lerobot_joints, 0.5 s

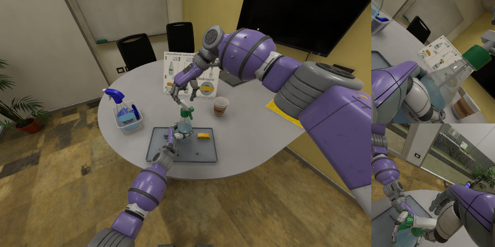R joints 108 15 -78 54 114 -80 -67, 573 2 275, 0 0 -100, -22 97 0, 40, tips 15 20 124, 24 74 125, 7 74 125, -10 40 66. L joints 28 0 -18 78 -42 1 128, 577 -6 84, 55 -82 -14, -83 -56 0, 64, tips 16 -10 124, 20 -92 127, 4 -87 125, -13 -89 122. Torso joints 455. Base. Head 0 48. Camera 155 0 589, 67 0 -74, 0 -100 0
{"right_j1.pos": 107.9, "right_j2.pos": 15.4, "right_j3.pos": -78.2, "right_j4.pos": 53.6, "right_j5.pos": 113.6, "right_j6.pos": -79.9, "right_j7.pos": -67.2, "right_grip.pos": 41, "right_thumb_x.pos": 15.2, "right_thumb_y.pos": 19.5, "right_thumb_z.pos": 123.9, "right_index_x.pos": 23.8, "right_index_y.pos": 74.5, "right_index_z.pos": 125.2, "right_middle_x.pos": 6.5, "right_middle_y.pos": 74.1, "right_middle_z.pos": 125.1, "right_ring_x.pos": -9.8, "right_ring_y.pos": 40.2, "right_ring_z.pos": 66.0, "left_j1.pos": 28.4, "left_j2.pos": -0.1, "left_j3.pos": -18.1, "left_j4.pos": 77.7, "left_j5.pos": -41.8, "left_j6.pos": 1.1, "left_j7.pos": 128.3, "left_grip.pos": 66, "left_thumb_x.pos": 15.9, "left_thumb_y.pos": -10.5, "left_thumb_z.pos": 124.3, "left_index_x.pos": 20.5, "left_index_y.pos": -91.9, "left_index_z.pos": 127.1, "left_middle_x.pos": 3.9, "left_middle_y.pos": -86.5, "left_middle_z.pos": 125.5, "left_ring_x.pos": -12.5, "left_ring_y.pos": -88.7, "left_ring_z.pos": 121.8, "t1.pos": 454.7, "forward.pos": 0.0, "left.pos": 0.0, "turn_left.pos": 0.0, "pan.pos": 0.0, "tilt.pos": 48.0}

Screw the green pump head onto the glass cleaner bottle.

{"right_j1.pos": 110.5, "right_j2.pos": 3.7, "right_j3.pos": -81.4, "right_j4.pos": 31.1, "right_j5.pos": 118.5, "right_j6.pos": -94.3, "right_j7.pos": -91.9, "right_grip.pos": 41, "right_thumb_x.pos": 15.3, "right_thumb_y.pos": 19.5, "right_thumb_z.pos": 123.9, "right_index_x.pos": 23.8, "right_index_y.pos": 74.6, "right_index_z.pos": 125.2, "right_middle_x.pos": 6.5, "right_middle_y.pos": 74.2, "right_middle_z.pos": 125.1, "right_ring_x.pos": -9.8, "right_ring_y.pos": 40.6, "right_ring_z.pos": 65.7, "left_j1.pos": 28.4, "left_j2.pos": -0.2, "left_j3.pos": -18.0, "left_j4.pos": 77.3, "left_j5.pos": -41.8, "left_j6.pos": 1.4, "left_j7.pos": 128.3, "left_grip.pos": 51, "left_thumb_x.pos": 17.9, "left_thumb_y.pos": -37.4, "left_thumb_z.pos": 120.3, "left_index_x.pos": 21.4, "left_index_y.pos": -83.7, "left_index_z.pos": 127.9, "left_middle_x.pos": 4.6, "left_middle_y.pos": -73.8, "left_middle_z.pos": 123.5, "left_ring_x.pos": -12.4, "left_ring_y.pos": -84.7, "left_ring_z.pos": 121.7, "t1.pos": 456.3, "forward.pos": -0.1, "left.pos": 0.1, "turn_left.pos": 0.0, "pan.pos": 0.0, "tilt.pos": 47.9}
